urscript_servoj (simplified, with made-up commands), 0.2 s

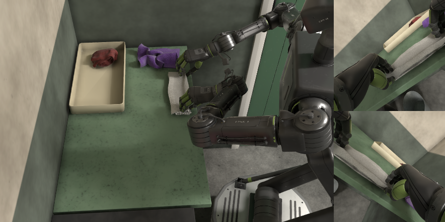R joints 18 71 -41 120 21 -26 48, 477 -264 888, 39 15 -91, 84 34 42, 17, tips 16 31 123, 22 62 127, 4 64 127, -14 70 125, -31 69 112. L joints 70 -2 -105 105 11 -112 112, 428 -74 889, 42 7 -90, -89 -13 -43, 17, tips 15 -32 123, 21 -62 127, 4 -64 126, -14 -70 124, -30 -69 111. Torso joints 424. Base. Camera 292 931 1959, 15 -66 -74, -98 -22 0
right: servoj([0.3061, 1.2478, -0.7092, 2.0896, 0.3712, -0.4617, 0.8337])
right: rq_move(210)
right: set_thumb([0.016, 0.031, 0.123])
right: set_index([0.022, 0.062, 0.127])
right: set_middle([0.004, 0.064, 0.127])
right: set_ring([-0.014, 0.070, 0.125])
right: set_little([-0.031, 0.069, 0.112])
left: servoj([1.2278, -0.0282, -1.8380, 1.8389, 0.1963, -1.9535, 1.9612])
left: rq_move(211)
left: set_thumb([0.015, -0.032, 0.123])
left: set_index([0.021, -0.062, 0.127])
left: set_middle([0.004, -0.064, 0.126])
left: set_ring([-0.014, -0.070, 0.124])
left: set_little([-0.030, -0.069, 0.111])
set_torso([0.424])
set_base([0.000, 0.000, 0.0000])

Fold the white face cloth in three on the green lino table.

right: servoj([0.2995, 1.2557, -0.7011, 2.0979, 0.3677, -0.4607, 0.8425])
right: rq_move(106)
right: set_thumb([0.015, 0.010, 0.124])
right: set_index([0.021, 0.081, 0.126])
right: set_middle([0.005, 0.081, 0.126])
right: set_ring([-0.012, 0.080, 0.122])
right: set_little([-0.028, 0.080, 0.111])
left: servoj([1.2081, -0.0235, -1.8141, 1.8462, 0.1719, -1.9658, 1.9324])
left: rq_move(110)
left: set_thumb([0.015, -0.011, 0.124])
left: set_index([0.021, -0.081, 0.125])
left: set_middle([0.004, -0.079, 0.125])
left: set_ring([-0.012, -0.081, 0.121])
left: set_little([-0.029, -0.081, 0.110])
set_base([0.000, 0.000, -0.0003])
